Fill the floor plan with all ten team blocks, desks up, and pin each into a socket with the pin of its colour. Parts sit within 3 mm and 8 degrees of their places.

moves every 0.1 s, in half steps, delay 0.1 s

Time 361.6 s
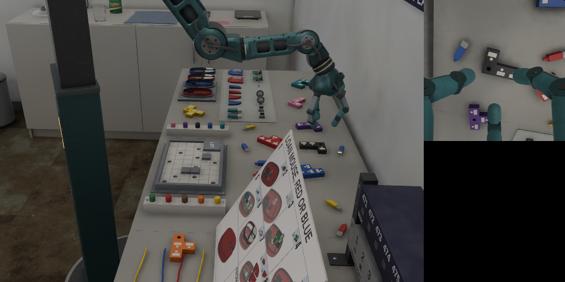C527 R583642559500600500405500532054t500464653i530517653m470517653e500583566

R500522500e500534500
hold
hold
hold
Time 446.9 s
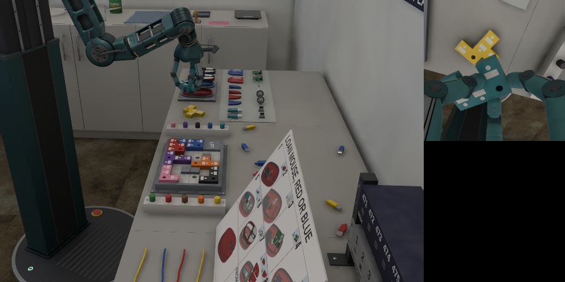C527 R482636611498600500473499404029t500478653i522512652m481511652e416600596

Rt500508497i494493497m503496499 B521498415
R501500497i494493497m503496499 B521498414
Ri494493497m503496499 B521498416
Rt500509496i494493497m503496498 B521498419
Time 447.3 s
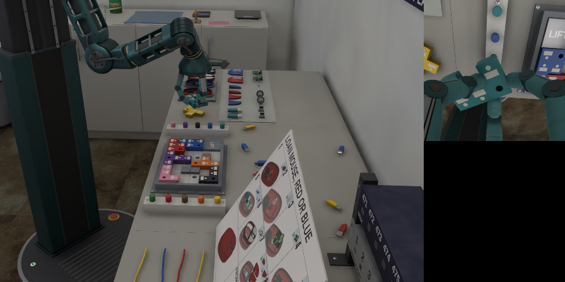C527 R487636578498600501450499414029t500478652i522512652m481511652e420600580

Ri494493497m503496498 B520498421
Ri494493497m503496498 B519499424
Rt500508497i494493497m503496498 B518499429
R499498502i494493497m503496498 B517499434
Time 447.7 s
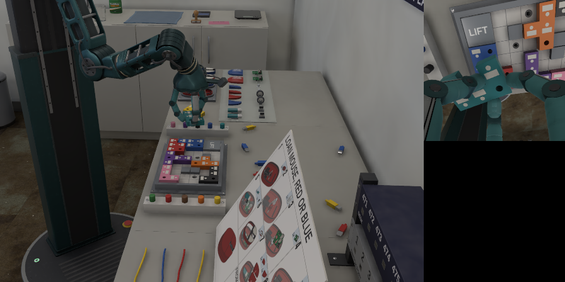C527 R485636547498600501431499428029t500478652i522512652m481511652e420600564

Ri494493497m503496499 B516499440
R499500502t500509497i494493498m503496499 B514499447
Ri494493498m503496499 B512499454
Ri494493497m503495498 B509499463
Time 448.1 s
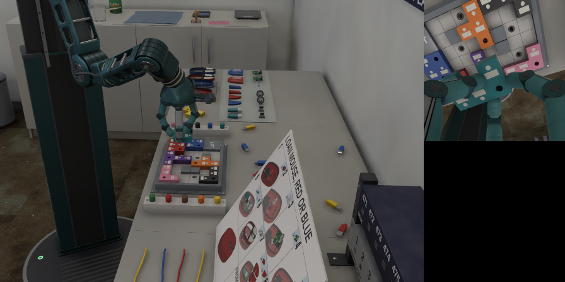C527 R478636523498600502419499442029t500478653i522512652m481511652e417600552

R501498503i494493496m503495498 B507499472
Ri494493496m503495498 B505499480
Ri494493497m503496498 B503500488
R501500503i494493497m503496498
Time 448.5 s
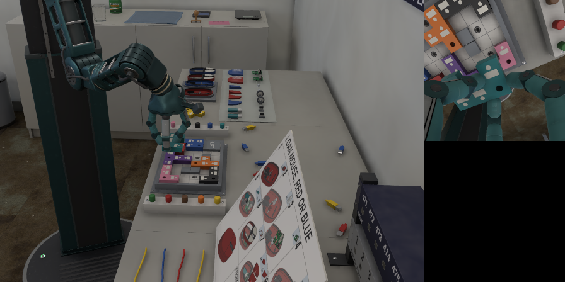C527 R472636512498600502414499450029t500478653i522512652m481511652e415600547

Ri494493497m503496498
Ri494493497m503495498
Ri494493497m503495498
Ri494493497m503496499
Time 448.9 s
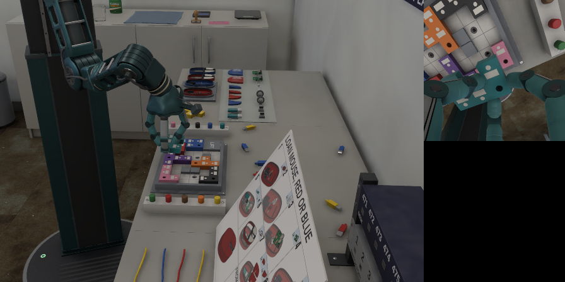C527 R472636512498600502413499450029t500478653i522513652m481511652e414600547

Ri494493497m503496499
Ri494493497m503496499
Ri494493497m503495498
Ri494493497m503495498
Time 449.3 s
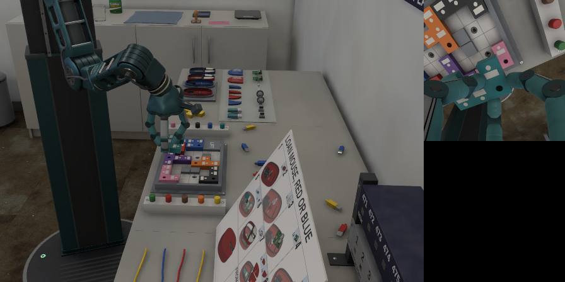C527 R472636512498600502413499450029t500478653i522513652m481511652e414600547

Ri494493497m503495498
R500502500i494493497m503495498
R500512500i494493497m503495498e500514500
R500528500i494493497m503495498e500530500
R500536500i494493497m503495498e500538500
R500532500i494493497m503495498e500534500
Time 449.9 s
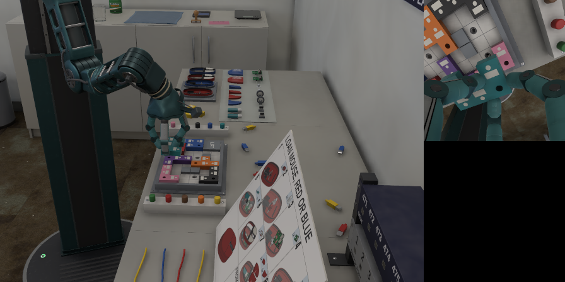C527 R472639512498600502413499450029t500478653i522513652m481511652e414603547

R500520500i494493497m503495498e500522500
R500506500i494493497m503495498
Ri494493497m503495498
Ri494493497m503495498
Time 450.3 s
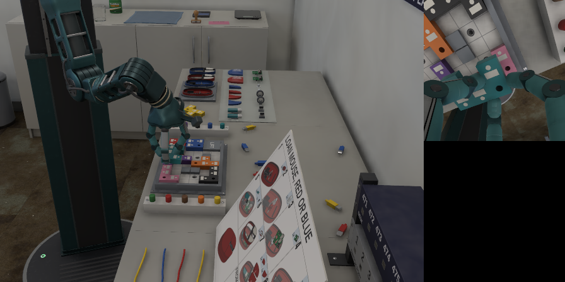C527 R472644512498600502413499450029t500478653i522513652m481511652e414608547

Ri494493497m503495498
Ri494493497m503495498
R505502504499498502500i494493497m503495498
R511506509496496505500i494493497m503495498
R518512514493496506500i494493497m503495498
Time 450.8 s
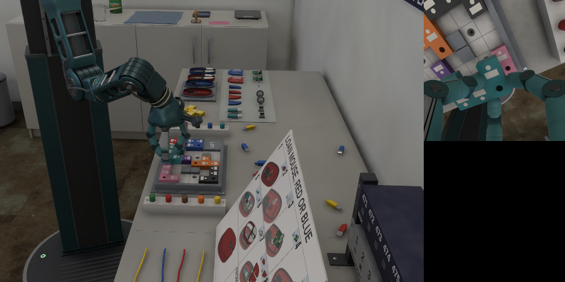C527 R472644512498600501413499450029t500478653i522513652m481511652e415608547

R521520517492496508500i494493498m503495499
R516526513493496506500i494493498m503495499
R510528506497496503500i494493497m503495498
R503524503499498502500i494493497m503495498
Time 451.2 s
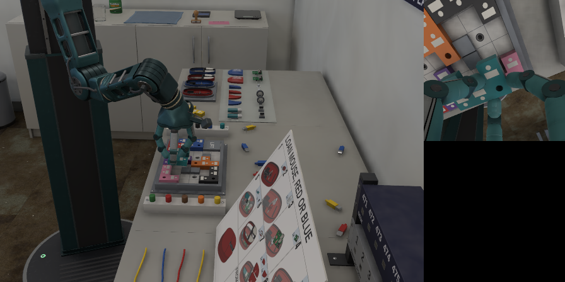C527 R476648515493600496415492447029t500478653i522513652m481511652e417608548

R500516500i494493497m503495498
R500508500i494493497m503495498
Ri494493497m503495498
R499500502i494493497m503495498
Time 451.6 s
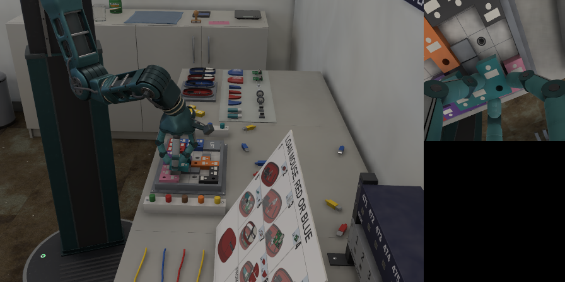C527 R477652515492600496416491447029t500478653i522513652m481511652e417608549

Ri494493497m503495498
Ri494493497m503495498
R501502498i494493497m503495498
R502504496501498498500i494493497m503495498
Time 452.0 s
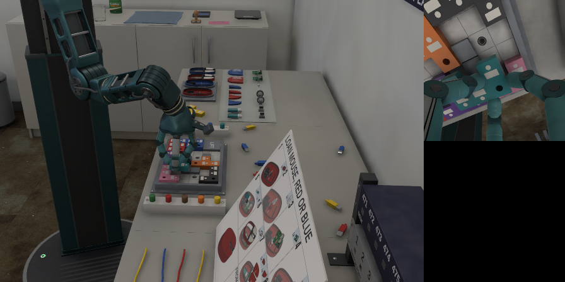C527 R477652515492600496416491447029t500478653i522513652m481511652e416608549

R502506496501496498500i494493497m503495498
R499508497i494493497m503495498
R501508498i494493497m503495499
R502508501i494493497m503495499
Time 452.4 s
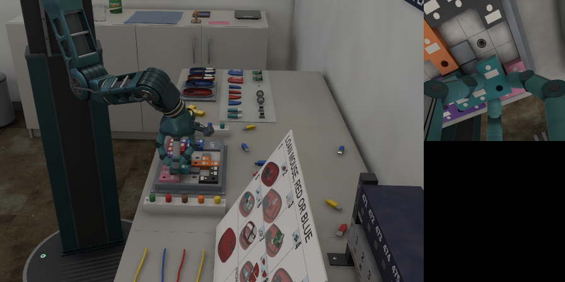C527 R477653515493600496417492445029t500478653i522513652m481511652e416608549

R501508503i494493497m503495498
R499508502i494493497m503495498
R498506499i494493497m503495498
Ri494493497m503495498
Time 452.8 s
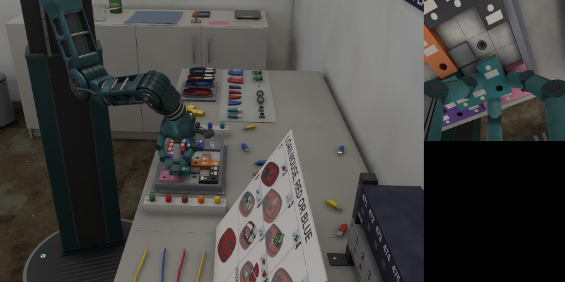C527 R477655515493600496417492445029t500478653i522513652m481511652e416608549

Ri494493497m503495498
Ri494493497m503495498
Rt500508496i494493497m502496498
Rt500504499i497497499m501498500
Rt500499500i500500501m500500501
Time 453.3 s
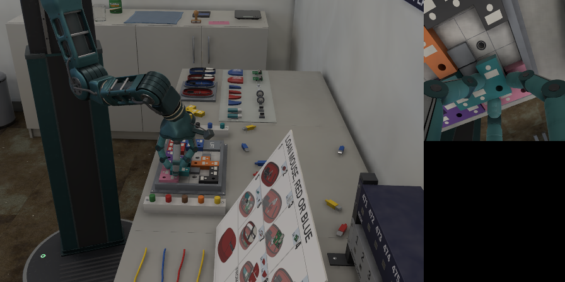C527 R477655515493600496417492445029t500478653i522512652m481511652e416608549

Ri501501500m499500500
Rt500499500i502501500m498501500
R500502500500502500500t500499500i502501500m497502500
Rt500497500i504502500m496502500
